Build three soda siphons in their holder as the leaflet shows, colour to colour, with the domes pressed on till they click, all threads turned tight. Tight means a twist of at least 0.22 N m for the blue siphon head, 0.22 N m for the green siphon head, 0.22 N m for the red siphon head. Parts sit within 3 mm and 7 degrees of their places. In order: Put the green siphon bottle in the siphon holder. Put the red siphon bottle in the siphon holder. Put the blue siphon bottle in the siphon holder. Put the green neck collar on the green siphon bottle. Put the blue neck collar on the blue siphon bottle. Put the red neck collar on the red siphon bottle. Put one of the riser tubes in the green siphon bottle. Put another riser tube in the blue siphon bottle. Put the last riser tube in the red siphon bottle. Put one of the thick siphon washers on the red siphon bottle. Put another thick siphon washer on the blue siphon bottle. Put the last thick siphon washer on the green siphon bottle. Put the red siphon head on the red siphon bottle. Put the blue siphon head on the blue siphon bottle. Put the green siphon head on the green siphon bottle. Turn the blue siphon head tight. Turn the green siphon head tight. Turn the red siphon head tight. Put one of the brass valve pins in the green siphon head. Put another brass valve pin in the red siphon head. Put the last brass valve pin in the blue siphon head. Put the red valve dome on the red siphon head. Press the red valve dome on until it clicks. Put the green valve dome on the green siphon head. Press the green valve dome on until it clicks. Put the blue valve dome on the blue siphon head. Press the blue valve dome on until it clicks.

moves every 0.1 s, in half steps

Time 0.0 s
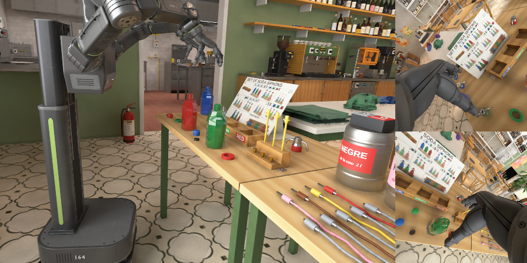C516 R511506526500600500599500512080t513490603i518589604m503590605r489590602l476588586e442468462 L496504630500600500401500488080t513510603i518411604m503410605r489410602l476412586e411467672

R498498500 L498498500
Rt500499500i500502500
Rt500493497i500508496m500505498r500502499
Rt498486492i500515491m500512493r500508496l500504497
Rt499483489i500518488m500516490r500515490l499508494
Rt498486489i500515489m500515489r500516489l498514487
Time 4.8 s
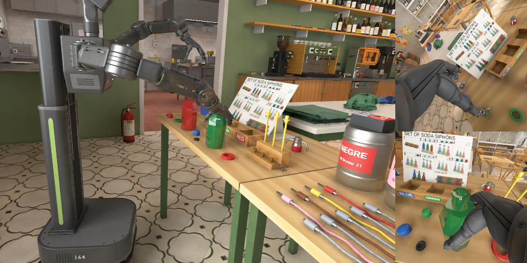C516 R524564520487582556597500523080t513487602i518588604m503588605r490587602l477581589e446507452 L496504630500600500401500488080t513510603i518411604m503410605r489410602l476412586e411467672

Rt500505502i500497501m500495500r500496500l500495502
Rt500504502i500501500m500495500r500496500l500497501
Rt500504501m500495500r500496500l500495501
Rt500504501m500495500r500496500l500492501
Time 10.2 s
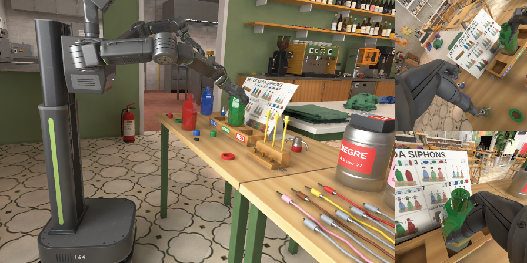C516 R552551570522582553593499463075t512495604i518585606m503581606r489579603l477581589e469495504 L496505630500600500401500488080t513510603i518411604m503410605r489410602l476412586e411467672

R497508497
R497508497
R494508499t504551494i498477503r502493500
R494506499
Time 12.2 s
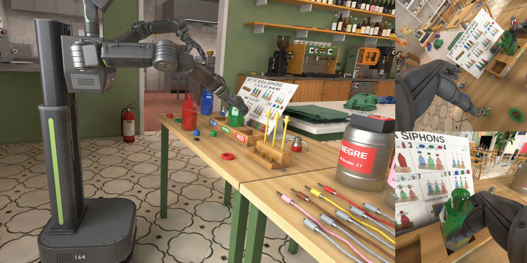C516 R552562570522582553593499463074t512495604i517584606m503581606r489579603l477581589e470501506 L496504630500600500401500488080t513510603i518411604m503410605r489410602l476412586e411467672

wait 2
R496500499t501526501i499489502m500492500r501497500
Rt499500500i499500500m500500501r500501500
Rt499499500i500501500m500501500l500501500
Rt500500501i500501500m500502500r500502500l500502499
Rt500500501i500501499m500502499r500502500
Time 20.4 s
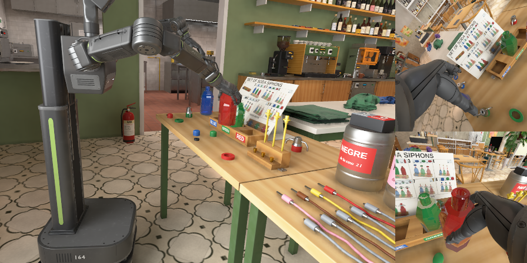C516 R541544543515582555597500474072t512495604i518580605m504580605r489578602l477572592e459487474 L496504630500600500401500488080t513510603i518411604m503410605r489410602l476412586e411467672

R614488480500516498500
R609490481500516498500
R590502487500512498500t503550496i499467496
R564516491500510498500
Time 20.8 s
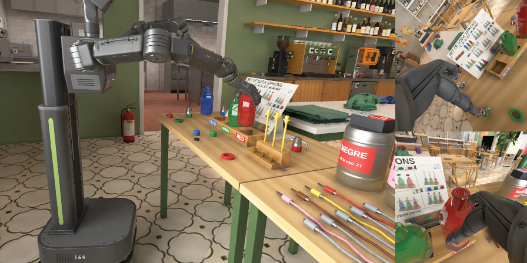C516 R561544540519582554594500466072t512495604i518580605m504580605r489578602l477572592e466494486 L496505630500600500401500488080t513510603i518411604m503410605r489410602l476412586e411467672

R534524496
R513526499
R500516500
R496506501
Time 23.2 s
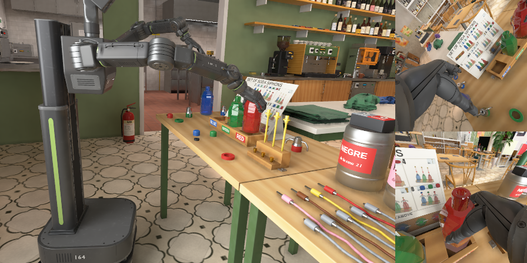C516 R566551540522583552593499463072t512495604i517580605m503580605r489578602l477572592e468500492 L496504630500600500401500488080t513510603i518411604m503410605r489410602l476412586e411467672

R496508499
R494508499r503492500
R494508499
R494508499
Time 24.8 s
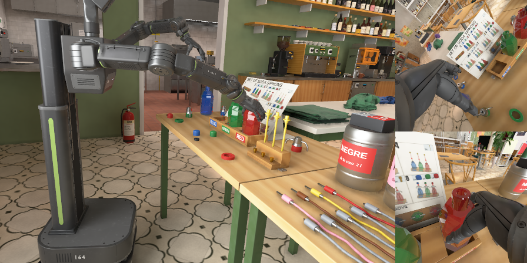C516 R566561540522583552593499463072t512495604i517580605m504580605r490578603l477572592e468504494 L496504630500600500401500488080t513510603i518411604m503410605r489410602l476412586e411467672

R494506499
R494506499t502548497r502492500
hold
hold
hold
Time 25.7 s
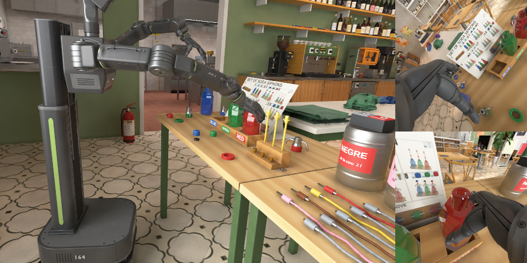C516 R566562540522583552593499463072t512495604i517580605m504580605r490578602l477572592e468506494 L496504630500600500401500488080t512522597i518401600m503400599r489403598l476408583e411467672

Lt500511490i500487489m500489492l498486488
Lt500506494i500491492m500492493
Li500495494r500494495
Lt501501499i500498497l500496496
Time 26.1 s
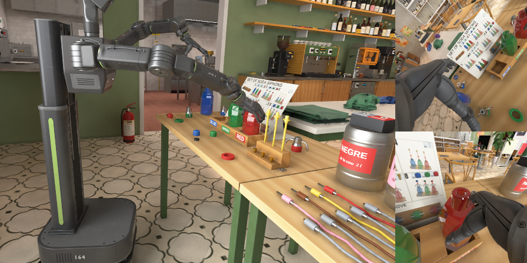C516 R566562540522583552593499463072t513495604i517580605m504580605r490578602l477572592e468506494 L496504630500600500401500488080t512531589i518390590m503390591r489390589l474397572e411467672

R496500499t501536501i499474499m500485499r502494500 L498500501t501498502i500506505m500503503r500505503l501501502
Rt500512502i499491501m500495500r501498500 L503508515497492497500t501496504i500506505m500504504r500506504l502504504
Rt500500499i500501500m500501500r500501500 L510518533491484494500t500496504i500506504m500504504r500505504l501504505
R496498501t500499499i500501500m500501500r500501500l500502500 L520530554484476490500t500496503i500505503m500505504r500504503l501503503
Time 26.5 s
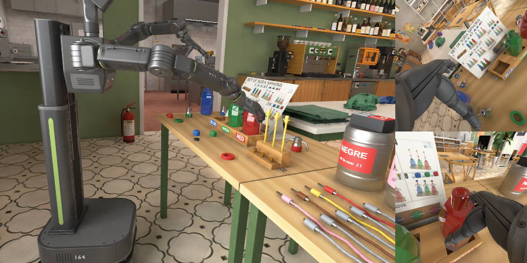C516 R566562540522583552593499463076t513493603i518581605m504582605r489579602l477572592e468506494 L498507633502600497402502482080t513527593i517396595m503394595r489395593l476400575e411468673

Rt500499499i500501500m500502500r500502500l500503500 L526538570480468487500m500505503
Rt499498499i500502500m500502500r500503500 L528542579479464485500t500498501
R496496499t499494498i500506500m500507500r500508500l500506498 L530542581477464484500t500498502
R496480499t499488495i500516494m500514496r500517496l500509496 L530544579477464484500i500499500m500499500
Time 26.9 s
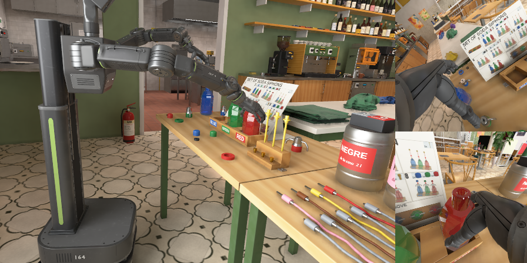C516 R566562540522583552593499463080t512488602i518587605m504587606r489585602l477578591e468506494 L504514647513598484408506461080t513524595i517399597m503398597r489398595l476401577e408476678

R494460499t498490496i500512495l500512494 L530544579477462484500t500496503i500504502m500502501e495548519
R491426496498498500500t501494497i500507496l500514492 L528544579479462485500t500500499i501500500m500500501
R483404492494496501500t501499500i500501499l499512493e493440480 L528544579479462485500t500500499i500499500
R463404485485492504500t503502501 L528544579479464485500t500501500i500498499
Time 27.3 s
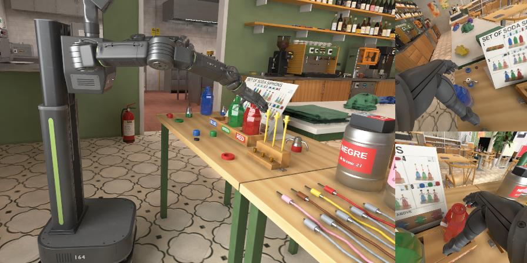C516 R564549539521584550593498464080t513481599i518596600m504597602r489597598l477592583e468499491 L510522661526593475420507440080t512522596i518399597m503398598r489398595l476401577e407484681

R439422473473488508500t501502501 L528544579477462484500
R420444464464486512500t500501500l500502498 L528544579477462484500
R413456460460484513500t499500500 L529546577477462484500
R411464460458482512500 L526552572480466487500
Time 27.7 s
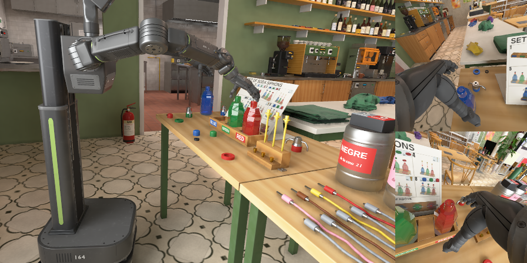C516 R553540534514593535596497471080t513483599i518596600m504597602r489598598l477592582e463486482 L515529674539587470434504425080t513523597i518399597m503398598r489398595l476401577e407489683

R411466460458482512500 L524556563482470488500
R413468460457482514500e468464461 L516554543488478491500
R415470461459484515500 L507546520
R428474466466486512500 L501528504
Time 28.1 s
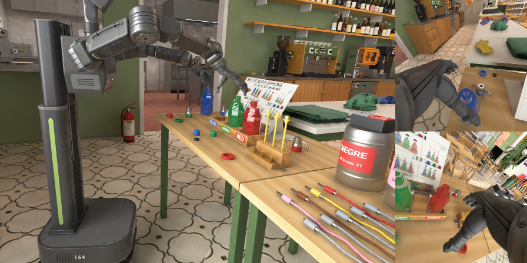C516 R536534525503600509598498483080t513483600i518596600m504597602r489598598l477592583e456478474 L519540683548582469446500416080t513523597i518399597m503398598r489398595l476401577e410493683

R444480474473490508500
R467488484484492506500
R483494492
hold
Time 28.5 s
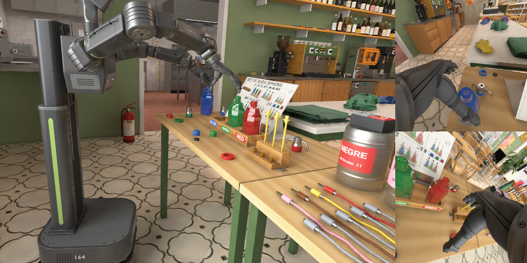C516 R530532522500600500599500487080t513483600i518596600m504597602r489598598l477592583e454475472 L519541683548582469446500416080t513523597i518399597m503398598r489398595l476401577e410494683

hold
hold
hold
L498498500
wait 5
R500500498 L497496497
hold
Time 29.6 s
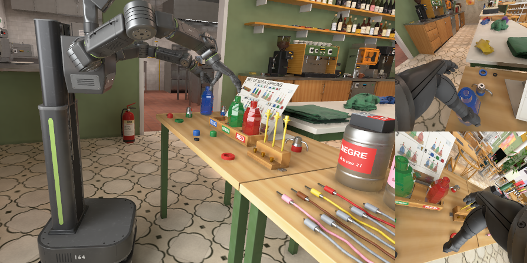C516 R530532522500600500599500487080t513483600i518596600m504597602r489598598l477592583e454475472 L519541683548582469446500416080t513523597i518399597m503398598r489398595l476401577e410494683

L497496497
R499500498
hold
hold
L499514496t500495503i500505504m500506504r500504503l500503503
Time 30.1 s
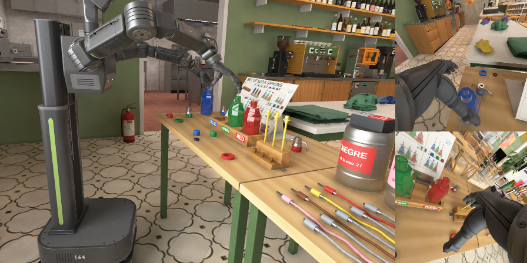C516 R530532522500600500599500487080t513483600i518596600m504597602r489598598l477592583e454476472 L519541682548582469446500416080t513523597i518399597m503398598r489398595l476401577e410494683

L499532496t500494503
L499558494i500507504m500506504r500505503l500504503
L499574494500498500500t500497501i500509505m500506503r500505503l500504504
L499586496i500508504m500506503r500505503l500505504
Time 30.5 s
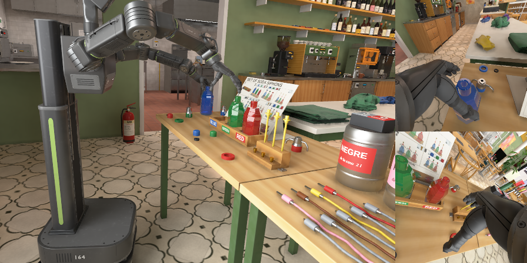C516 R530532522500600500599500487080t513483600i518596600m504597602r489598598l477592583e454476472 L519551682548582469446500416080t513517600i518408603m503406604r490404599l476406581e411497682

L499584498i500506503m500506502r500504503l500505504
L499570498t500499501i500505502m500506501r500505503l500504503
L497552497t500497502i500504501m500505500r500505502l500505503
L497530497t500496502i500505500m500506500r500506501l500505503
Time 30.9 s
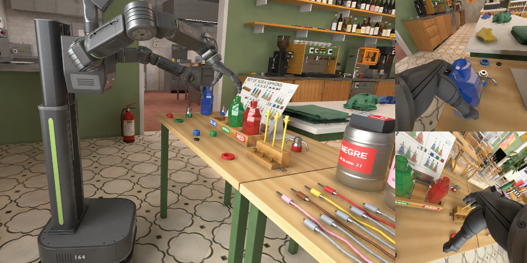C516 R530532522500600500599500487080t513483600i518596600m504597602r489598598l477592583e454476472 L519564682548582469447500415080t513515601i518415605m503414605r490410602l476412586e414502682

Lt500495503i500504500m500506500r500505500
Lt500495502i500505500m500506500r500505500l500501501
Lt500498501i500506500m500506500r500505500
Lt500489503i500505501m500503500r500506500l501502501
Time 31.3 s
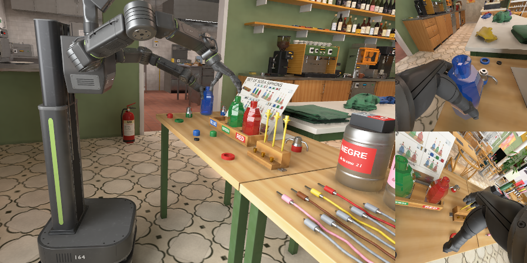C516 R530532522500600500599500487080t513483600i518596600m504597602r489598598l477592583e454476472 L519565681548582469447500415080t513514602i518418605m503418605r490417602l476414587e414503681

L500498500t501469505i500514501m500508500r500508500l501506503
Lt502451501i499524501m500513500l501508504
Lt502448497i499529499m500517499r500508500
Lt501449496i499532498m500521498r501509500
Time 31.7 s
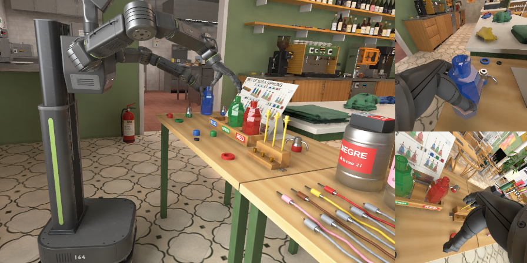C516 R530532522500600500599500487080t513483600i518596600m504597602r489598598l477592583e454476472 L519564681548582470447500415073t513504605i518419605m503419605r489421602l477423591e414503681

Li499534496m500522497l500504501
Lr501509500
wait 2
L498486500
L499472498
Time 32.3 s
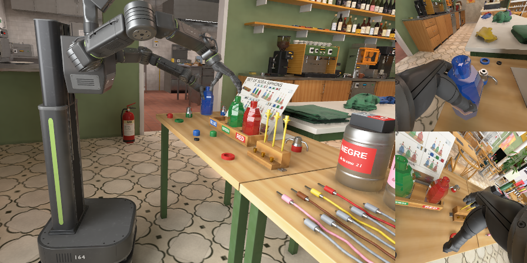C516 R530532522500600500599500487080t513483600i518596600m504597602r489598598l477592583e454476472 L519564681548582470447500415072t513505604i517420605m503420605r489422602l477426592e414503681

L501452486500504500500
L504440468500506498500
L510442441500512498500e512476493
L519454414500518500500e524476485
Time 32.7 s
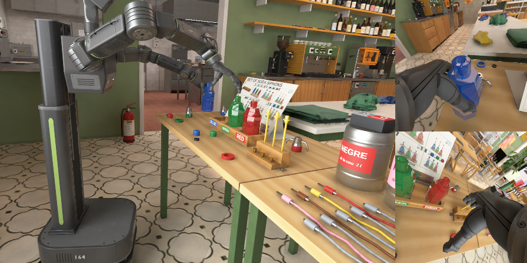C516 R530532523500600499599500487080t513483600i518596600m504597602r489598598l477592583e454476472 L520558679548582469445500417072t512505604i517420605m503420605r489422602l477426592e414500682

L525466395500524500500e538480478
L528474385498524500500e545486474
L526476383500526500500e548488470
L524476382500526500500e547486468
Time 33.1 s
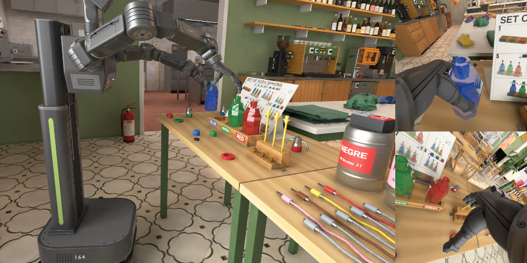C516 R531532522500600499599500487080t513483600i518596600m504597602r489598598l477592583e454476472 L526552658542582461432500426072t512505604i517420605m503420605r489422602l477426592e420497678

L524476384500526500500e550488465
L526476383498524500500e553488459
L526476383498524500500e554488455
L528476383500524498500t501451496i500532497m501520498r502509500e552492453
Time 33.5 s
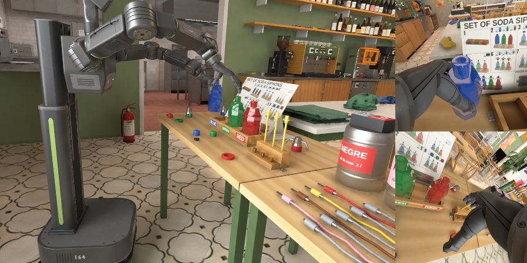C516 R530532522500600500599500487080t513483600i518596600m504597602r489598598l477592583e454476472 L531549637535582455422499438072t512505604i517420605m503420605r489422602l477426592e429495671

L528476385500526498500e554488447
L526478385500526500500e552492445
L525476387500526500500e551490440
L524480391498524500500e550494438
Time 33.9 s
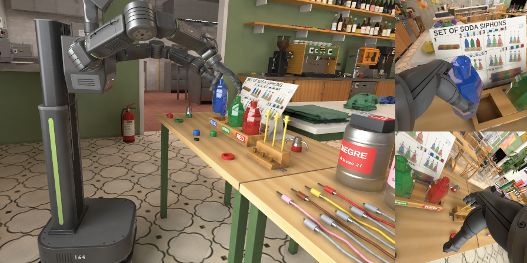C516 R531532522500600500599500487080t513483600i518596600m504597602r489598598l477592583e454476472 L536546616528582450413500451072t511505604i518420605m503419605r489422602l477426592e438493662

L520492410499518498500
L512508435500512498500
L504520466500508500500t504451497
L499524485
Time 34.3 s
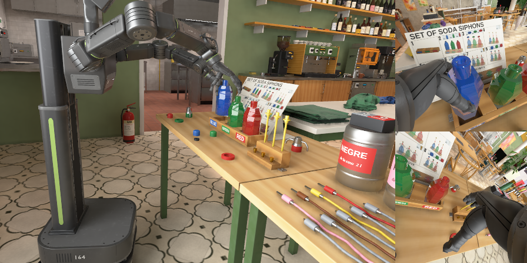C516 R531532522500600500599500487080t513483600i518596600m504597602r489598598l477592583e454476472 L539547602523582448409500459072t511505604i518420605m503419605r489422602l477426592e444494654

L497516497
hold
hold
L496496501
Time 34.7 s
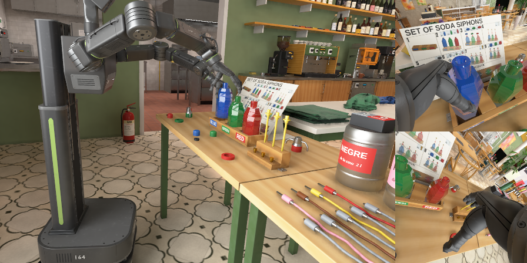C516 R531532522500600500599500487080t513483600i518596600m504597602r489598598l477592583e454476471 L539550602522582447408499460073t511505604i518420605m503419605r489422602l477426592e444495654

hold
hold
Lt504452497i499533497
hold
hold
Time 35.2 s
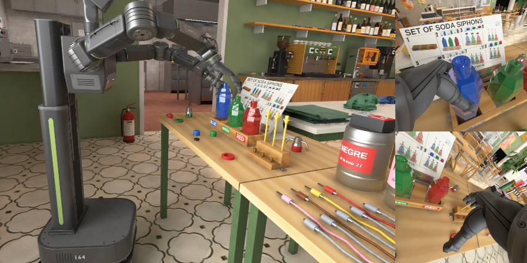C516 R531532522500600500599500487080t513483600i518596600m504597602r489598598l477592583e454476471 L539550602522582447408499460073t512505604i517420605m503419605r489422602l477426592e444495654

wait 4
L494496501500498498500
L494502501500496498500
L492506500500494498500
L494508501
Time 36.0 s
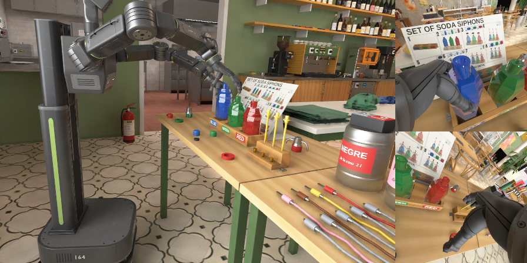C516 R531532522500600500599500487080t513483600i518596600m504597602r489598598l477592583e454476471 L539551602524582448409500458073t512505604i517420605m503419605r489422602l477426592e444496654

L496508501
L496508501
L496508501t504453497r501509501
L496508501
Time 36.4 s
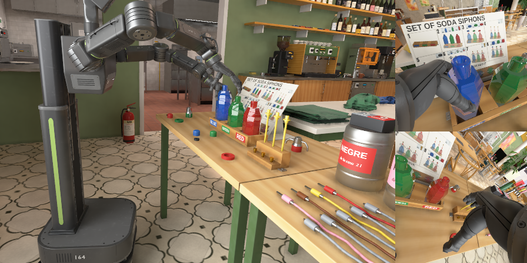C516 R531532522500600500599500487080t513483600i518596600m504597602r489598598l477592583e454476471 L539553602525582448410500457073t512505604i517420605m503420605r489422602l477426592e444497654

L496508501
L496508499
L496508499
L496508499
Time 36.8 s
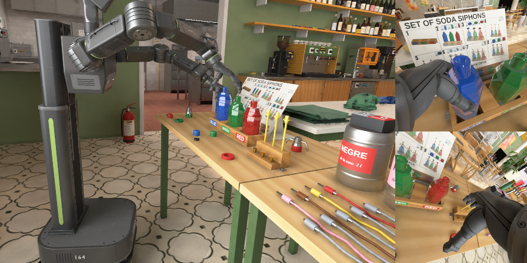C516 R531532522500600500599500487080t513483600i518596600m504597602r489598598l477592583e454476471 L539555602525582448410501457073t513505604i517420605m503420605r489422603l477426592e445499654

L496508499
L496508499
L496508501t502453497r502508500
L496508501
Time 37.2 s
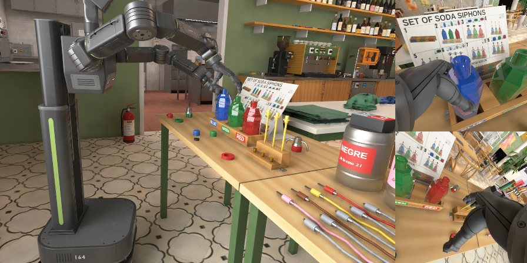C516 R531532522500600500599500487080t513483600i518596600m504597602r489598598l477592583e454476471 L539558602525582448410501457073t513505604i517420605m503420605r489422603l477426592e445500654

L496508501
L496508499e504500493
L496508499
L496508499
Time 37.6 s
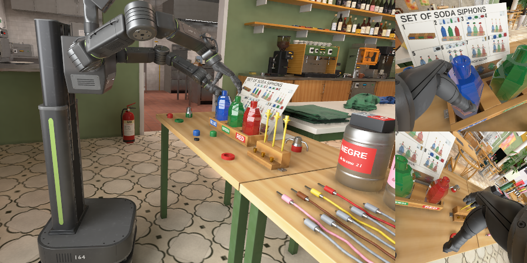C516 R531532522500600500599500487080t513483600i518596600m504597602r489598598l477592583e454476471 L539560602525582448410501457073t512505604i517420605m503420605r489422603l477426592e445501653

L496508501
L496508501
L496506501
hold
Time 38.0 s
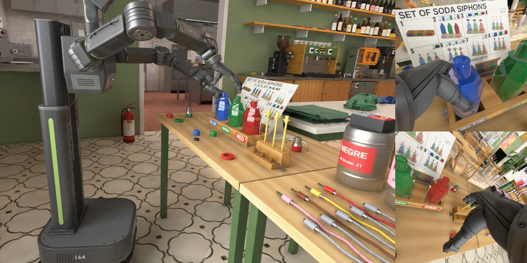C516 R531532522500600500599500487080t513483600i518596600m504597602r489598598l477592583e454476471 L539562602525582448410500457073t513505604i517420605m503420605r489422603l477426592e446502653

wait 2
Lt501462500i499528498m500516498r501507500
L496500499t500486502i500511501m500506500r500502500
Lt500501500i500499500m500499500r500499500
Lt500501499i500499500m500499500r500499500l500499500
